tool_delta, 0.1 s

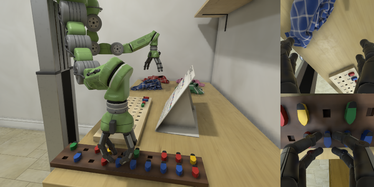R -63 330 470, 0 100 0, 98 0 -17, 18, tips 19 -17 146, 18 17 147, -18 17 146, -18 -17 146. L 107 190 1431, 0 100 0, 73 0 -68, 126, tips 18 74 147, 18 -74 147, -18 -74 147, -18 74 147. Base. Camera 379, 0 27 96, 100 -1 0

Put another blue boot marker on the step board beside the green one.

R500500512500500500491t500504501i500494500m500496501r500504501 L500500500 B500500500
